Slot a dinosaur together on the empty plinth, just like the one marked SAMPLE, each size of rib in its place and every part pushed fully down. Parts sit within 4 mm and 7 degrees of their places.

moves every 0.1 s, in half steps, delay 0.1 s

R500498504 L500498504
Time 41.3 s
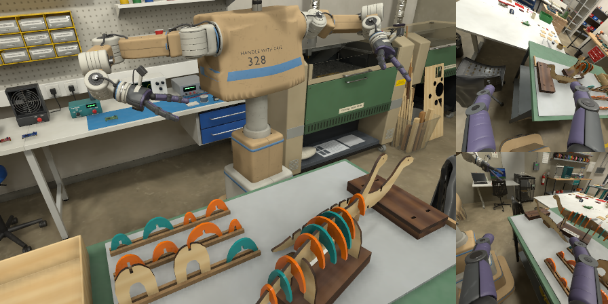C529 R464576457594533492493497400126t500426646i500574647e397543523 L644575514509552415417457465126t500575646i500426647e660549622

R500492504 L500494504
R500482502e500478500 L500482502e500488498
R500468502e500460500 L500468502e500476498
R500454504e500450502 L500454502e500466498
R500446504e500448504 L500446504e500462494
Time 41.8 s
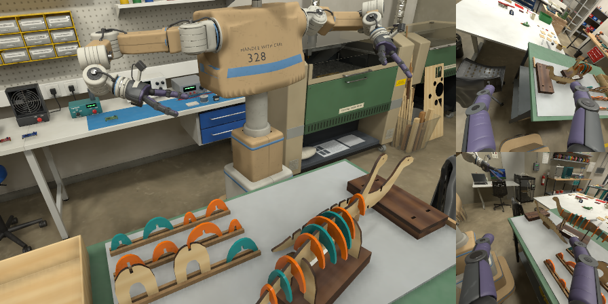C529 R464568457594533492493497400126t500426646i500574647e397536523 L644568514509552415417457465126t500575646i500426647e660544621

R500448504e500450502 L500448504e502462494
R500450502e500452500 L500450502e500462494
R500452502e500452500 L500454502e500462496
R500452502e500450502 L500454502e500458498
R500458504e500454502 L500458504e500460500
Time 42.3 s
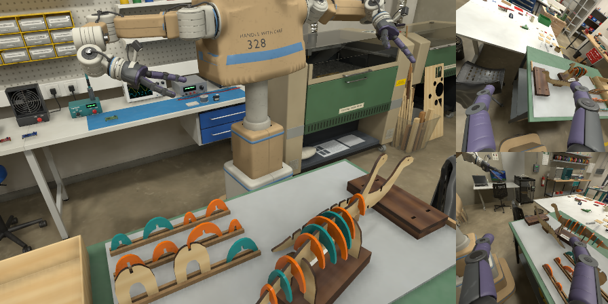C529 R464557457594533492493497400126t500426646i500574647e397523523 L645556514509552415417457465126t500575646i500426647e660533620

R500464504e500462500 L500462504e500466502
R500458504e500458500 L500458504e500464500
R500454502e500452500 L500454502e500462498
R500460502e500454500 L500462502e498462502
R500476504e500464498 L500476504e498470506
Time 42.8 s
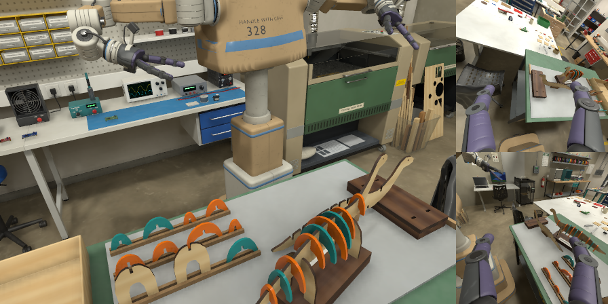C529 R464546457594533492493497400126t500426646i500574647e397511523 L645546514509552415417457465126t500575646i500426647e660523620

Re500480500
hold
R500496502
hold
hold
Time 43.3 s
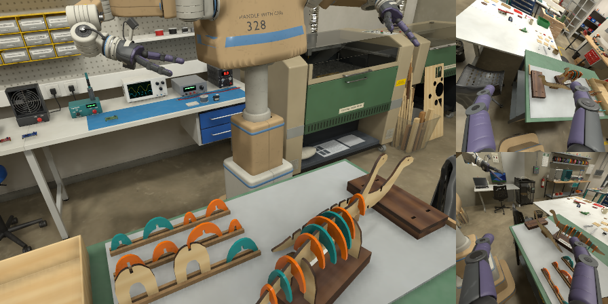C529 R464546456594533492493498400126t500426646i500574647e397508523 L645545514509552415417457465126t500575646i500426647e660521621

B500500501
B500498508
B500494520
B501490533
B501487544
B501485554
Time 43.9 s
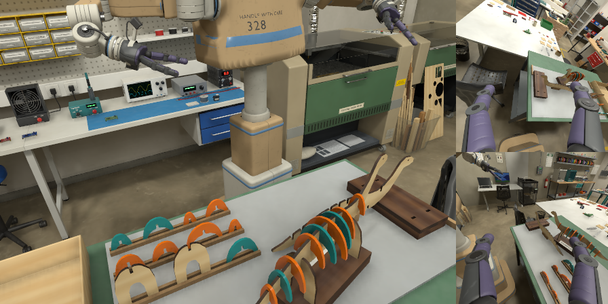C529 R471545449594533501502497400126t500426646i500574647e398508509 L646545523517552416420457457126t500575646i500426647e651521630

B501482564
B502480569
B502478575
B502478577
B502478577
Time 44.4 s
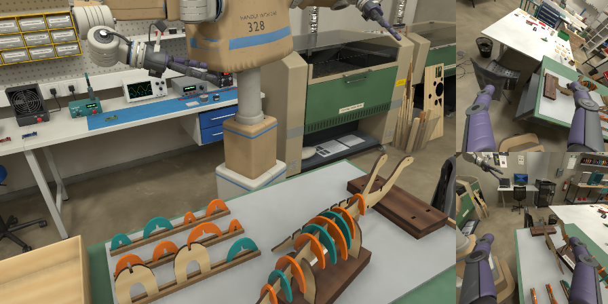C529 R492545433592533523525497403126t500426646i500574647e410508471 L646545545536552423433457440126t500575646i500426647e622521654

B502479575
B502480570
B502482563
B501484557
B501487546
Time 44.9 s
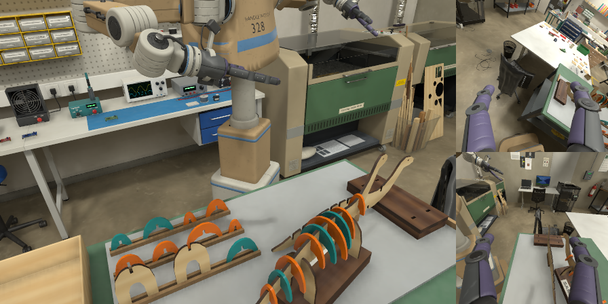C529 R520546422582533546549498413126t500426646i500574647e430508438 L639545570555552435450457424126t500575646i500426647e590521668

B501490534
B500494522
B500497510
hold
hold
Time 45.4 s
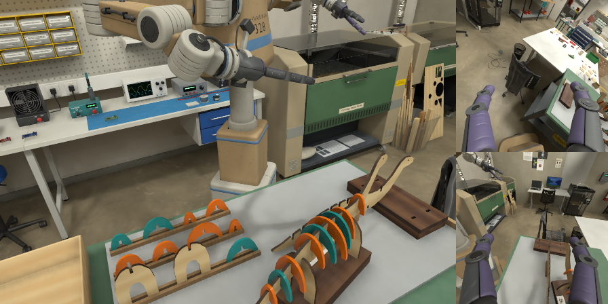C529 R531546419578533553557498418126t500426646i500574647e437508429 L635545578561552440458457420126t500575646i500426647e580521671

L499498501
hold
hold
hold
hold
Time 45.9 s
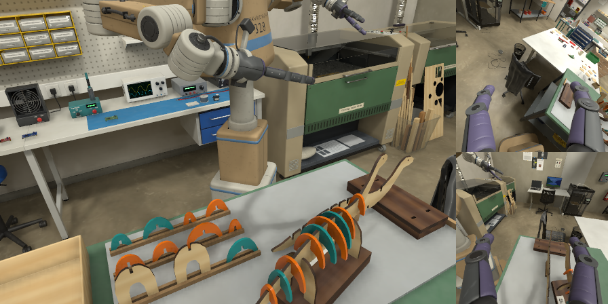C529 R531546419578533553557498418126t500426646i500574647e437508429 L636545577561552440457457420126t500575646i500426647e580522670

E491501
E468505
E440510
E421514
E423513
E446509
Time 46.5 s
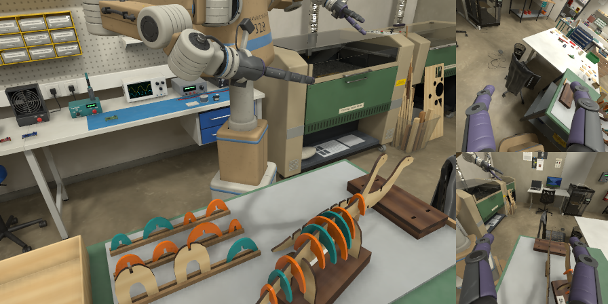C529 R531546419578533553557498418126t500426646i500574647e437508430 L636545577561552440457457420126t500575646i500426647e580522670

hold
hold
hold
hold
hold
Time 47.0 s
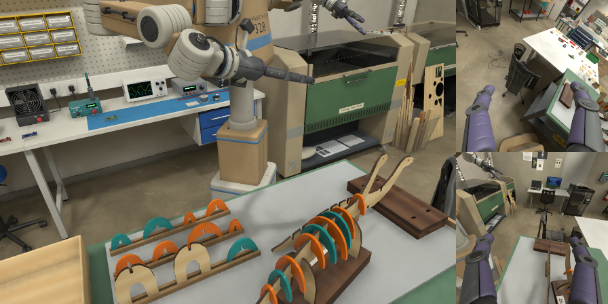C529 R531546419578533553557498418126t500426646i500574647e437508430 L636545577561552440457457420126t500575646i500426647e580522670

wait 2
R499498502
R507504505499498502500
R516510508500496504500
R524516511502494507500
R533524515504492508500
R542532520502490511500e542514462
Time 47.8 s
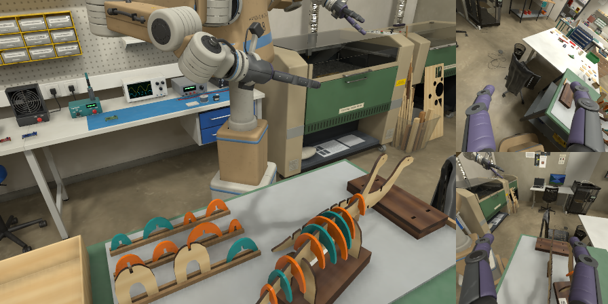C529 R536550421574535557561501421126t500426646i500574647e442509424 L635545578561552440457457420126t500575646i500426647e580522670

R548536525500488513500e550516459
R555542531498484516500e564512454
R559548541497482520500e576510452
R561552549494480521500e586510458
R559556554490478522500
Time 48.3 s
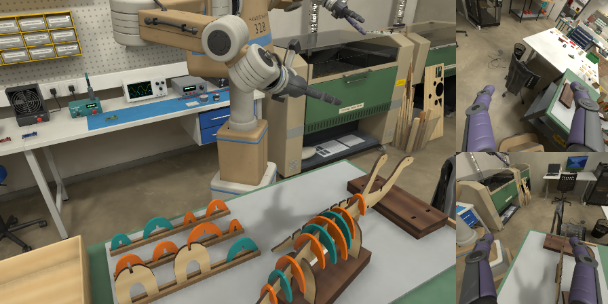C529 R551563430558547567571511431126t500426646i500574647e460512412 L636545577561552440457457420126t500575646i500426647e580521670

R560562563487474523500
R556562568483472523500
R551562570476470523500e625500479
R544562570472470524500e631492492
R538562570466468522500
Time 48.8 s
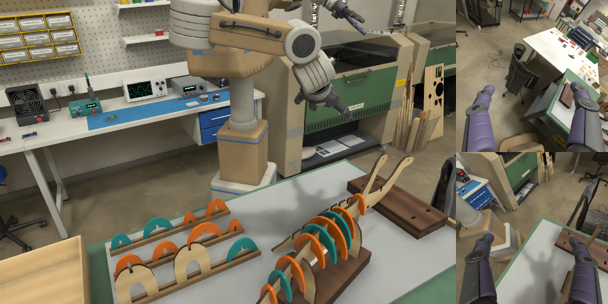C529 R566583450523571567586518452126t500426646i500574647e493513406 L636545577561552440458457420126t500575646i500426647e580521670

R531558565463466520500
R527554559459464517500
R525552554455462513500e638484548
R523546547452460508500e632476564
R523536536454462504500e617476570
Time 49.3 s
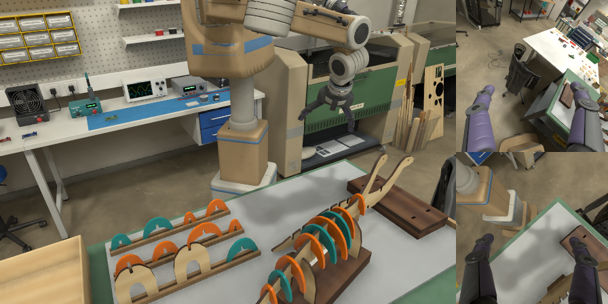C529 R572597462496591541595516474126t500426646i500574647e528510416 L636545578561552440458457420126t500575646i500426647e580521670

R524530533451460501500
R526522527450460496500
R530512522453462493500
R532506518455464489500
R533498519457464488500e561478600
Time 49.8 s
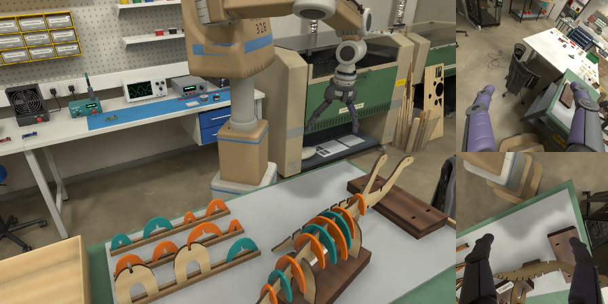C529 R581603468494599492599507508126t500426646i500574647e552506439 L636545578561552440458457420126t500575646i500426647e580521670

R532494516462466488500
R532490516464468487500
R530486518469472486500
R527484519473476486500
R523486517477478487500
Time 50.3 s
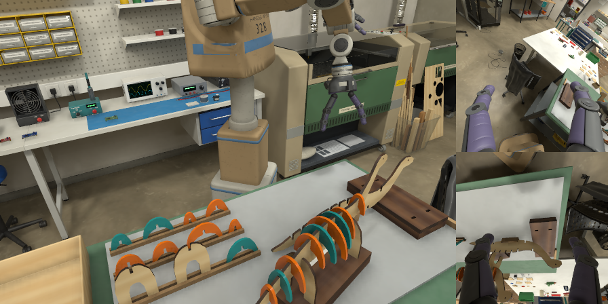C529 R591600472511593464594502533126t500426646i500574647e561502461 L636545578561552440458457420126t500575646i500426647e580521670

R518486515483482489500
R514488514486486492500
R510492508491490495500
R503494503495494496500
R498496499
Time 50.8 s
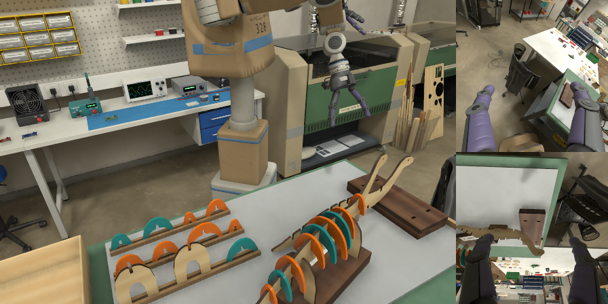C529 R595598475520588458591500542126t500426646i500574647e563502470 L636545578560552440457457420126t500575646i500426647e580521670

hold
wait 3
R494496498
R493496497
hold
hold
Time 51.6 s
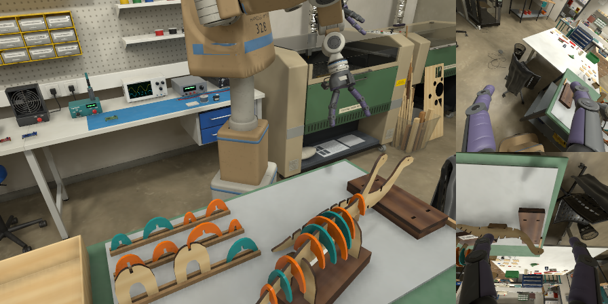C529 R594598475520588457591500542126t500426646i500574647e563502469 L636545578560552440457457420126t500575646i500426647e580521670

R496500499
R499514491
R502532484
R506544479e503528499
R507548475
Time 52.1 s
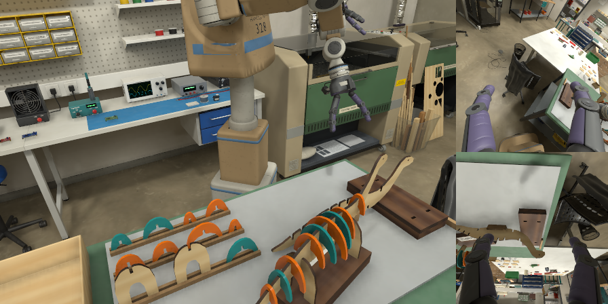C529 R596605472520588457591500542126t500426646i500574647e563506469 L636545578561552440457457420126t500575646i500426647e580521670

R507550475
R507550475e497552484
R507550475e497554486
R508550473e494552487
R510548474e491556484
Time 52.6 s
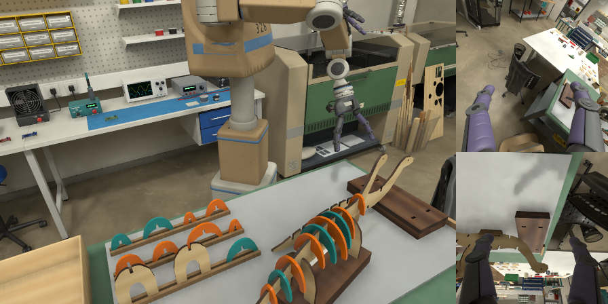C529 R599619465519588457591500542126t500426646i500574647e563519466 L636545578561552440457457420126t500575646i500426647e580521670

R510548474e487560482
R508550473e484562485
R508550473e484558492
R507550475e485552499
R507550475e485548505
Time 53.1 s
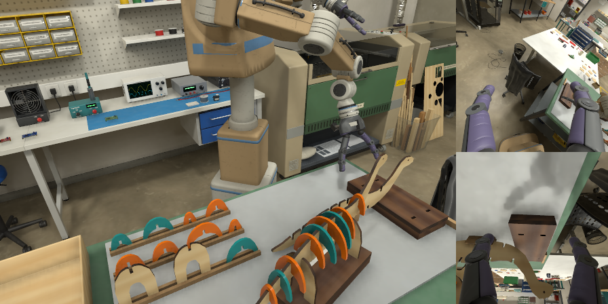C529 R602633459519588457591501542126t500426646i500574647e559534463 L636545578561552440457457420126t500575646i500426647e580521670

R510550474e482548508
R509546476e484546515
R504534482
R502518490
R500506494
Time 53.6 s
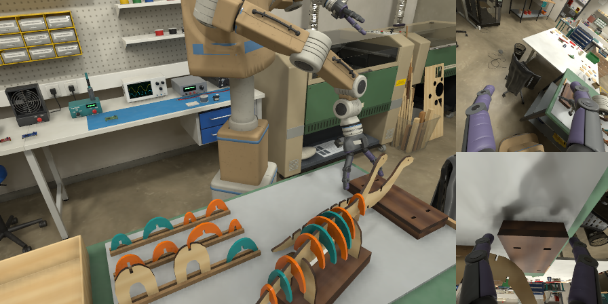C529 R604644453520588457591500542126t500426646i500574647e555544466 L636545578560552440457457420126t500575646i500426647e580521670

hold
R496498499
hold
Rt500505500i500495500
hold
Rt500504500i500496500
Rt500504500i500496500
Ri500496500
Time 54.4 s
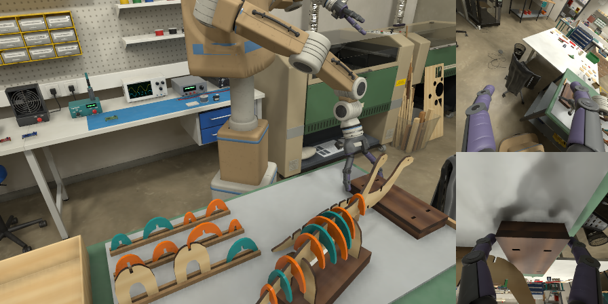C529 R605645453520588457591500542117t500433646i500567647e555544466 L636545578560552440457457420126t500575646i500426647e580521670

Rt500503500i500496500
Rt500503500i500496500
Ri500496500
Rt500503500i500496500
Rt500503500i500501500
Rt500503500i500502500
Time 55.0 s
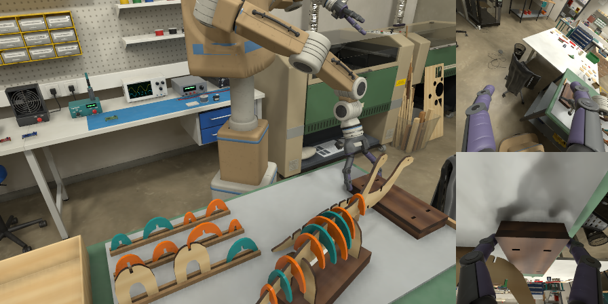C529 R605645453520588457591500542109t500438646i500564647e555544466 L636545578560552440457457420126t500575646i500426647e580521670

Rt500499500i500499500
Rt500509502i500481502
Rt500521502i500464501
R496498500t500529500i500454497
R493498508
R489498517t500529499i500455496
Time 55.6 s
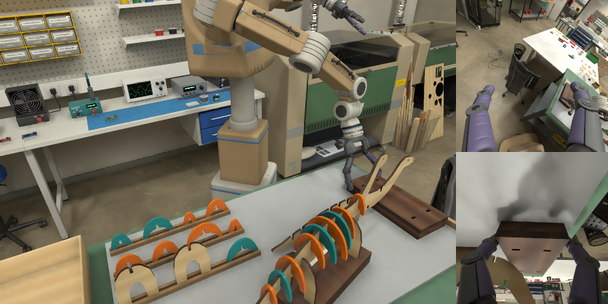C529 R605645453520588457591500542103t500440647i500560647e555544466 L636545578560552440457457420126t500575646i500426647e580521670

R478498537
R466498551502496501500
R454498553502488501500t500529500
R446498546499480502500
R443498532499472502500
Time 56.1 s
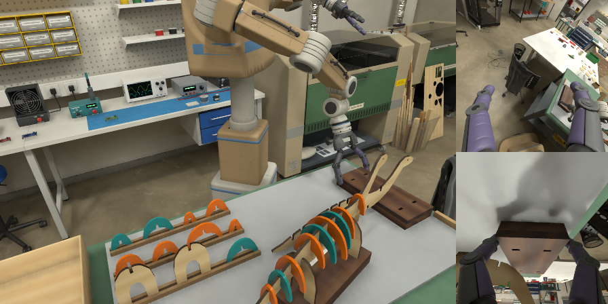C529 R596645464523588459587500549103t500440647i500560647e555544464 L636545578560552440457457420126t500575646i500426647e580521671

R442498519502468501500
R444498507502466501500e485496449
R445498499499464502500e478500445
R450498492499464502500e472502438
R454498485502464501500e469496435
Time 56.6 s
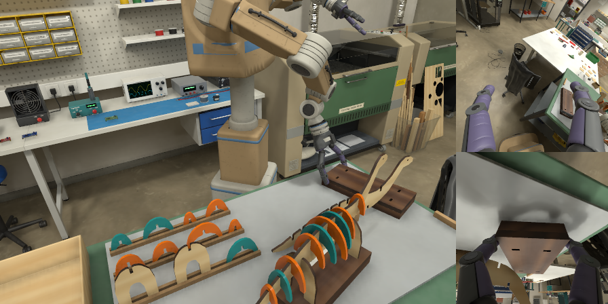C529 R582645465535588469566500575103t500440647i500560647e550543450 L636545578560552440457457420126t500575646i500426647e580521671

R456498479502464501500e469488435
R458498476499462502500e466484436
R459498472499462502500e464480437
R458498469500462500500e464474442
R460498466500462500500e465472446
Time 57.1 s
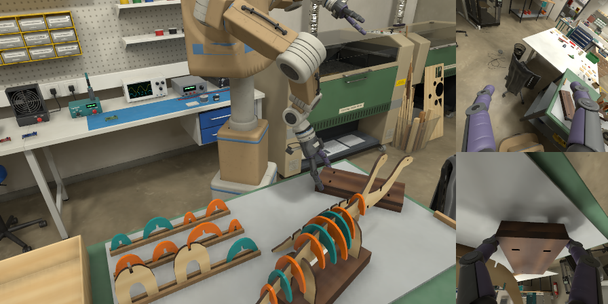C529 R573645460542588480542500591103t500440647i500560647e541539433 L636545578560552440457457420126t500575646i500426647e580521671

R465498463500464500500e463474450
R467498462500462500500e451482448
R470498461500462500500e437490446
R472498460500462500500e433492451
R476498457500460500500e436490459
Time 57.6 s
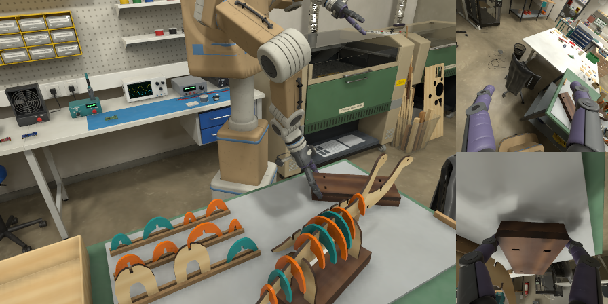C529 R565645451546589494512500599103t500440647i500560647e527535419 L636545578560552440457457420126t500575646i500426647e580521671

R479498458500460500500e444488466
R483498459498460499500e450488473
R487498461498460499500e457486477
R488498459500460500500e464486482
R490498458500460500500e471490487
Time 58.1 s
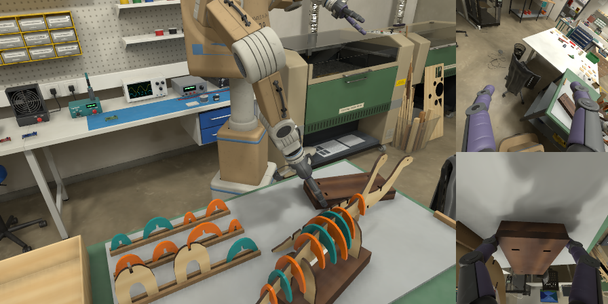C529 R562645440545588512475500597103t500440646i500560647e514532412 L636545578560552440457457420126t500575646i500426647e580521670

R493498461498462499500e476494491
R496498466498464499500e485496494
R498498471500468500500e491498496
R500498478500478500500e496498499
R499498487498486499500e500500500
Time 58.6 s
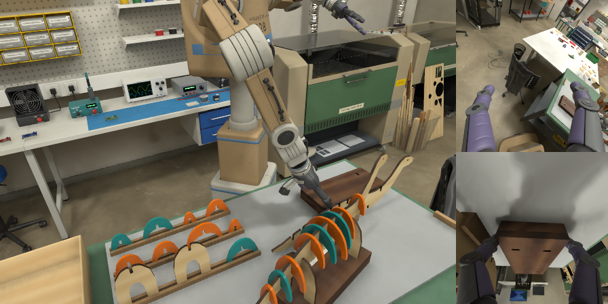C529 R561645433541588522453499588103t500440646i500560647e509531411 L636545578560552440457457420126t500575646i500426647e580521670

Re502500501
hold
R498498499500496500500
hold
hold
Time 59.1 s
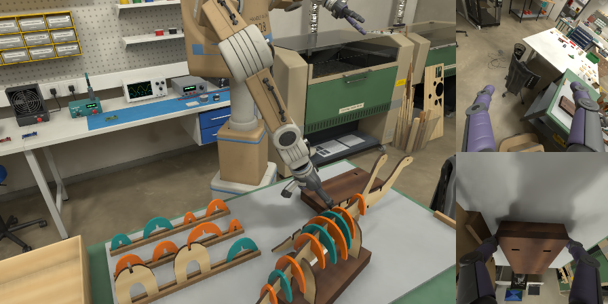C529 R561645432541588523451500587103t500440647i500560647e509531411 L636545578561552440457457420126t500575646i500426647e580521670

Rt500522501i500466499
Rt500507501i500488501
Rt500499500i500501500
Rt500497500i500503500
R497496501t500495500i500504501
Rt500492500i500507500
Rt500495500i500504500
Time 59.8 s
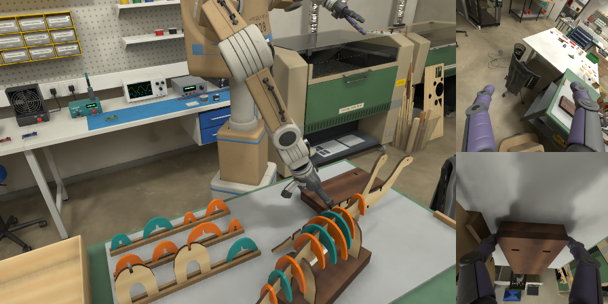C529 R561645432541588523450500587117t500433646i500566647e509531411 L636545578561552440457457420126t500575646i500426647e580521670

hold
R497496501
R494488498
R489476496e478488492
R483466494e462484488
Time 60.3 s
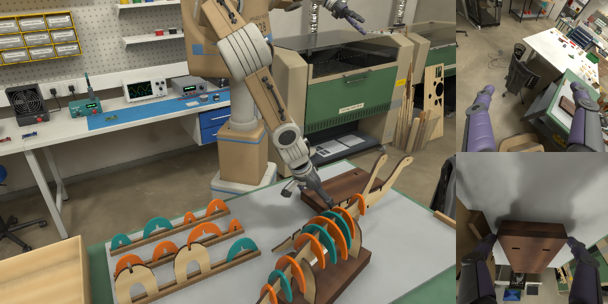C529 R560642432541588523450500587120t500431646i500568647e507530410 L636545578560552440457457420126t500575646i500426647e580521670

R479462492e456482488
R484466492e465484491
R489474494e479486494
R494486498e488494498
Re494500500
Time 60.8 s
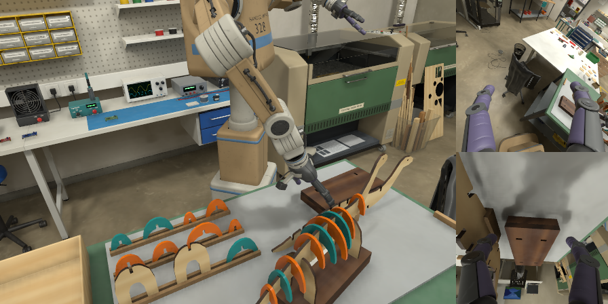C529 R557635430541588523450500587120t500431646i500568647e498526407 L636545578560552440457457420126t500575646i500426647e580521670

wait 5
R499496502
hold
hold
hold
R489486496t500512500i500490500
R477472487499500502500e463486495
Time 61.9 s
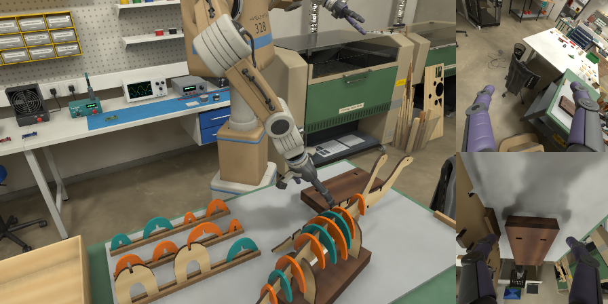C529 R556634429541588523450500587115t500434647i500565647e496525407 L636545578560552440457457420126t500575646i500426647e580521670

R457462471495500507500t500510499i500490499e446482495
R439460458493500512500t500505499i500490499e439474496
R429462450490502520500t500504500i500490500
R426468447488502527500t500505500i500488500
R425470444484502530500t500506500i500488500
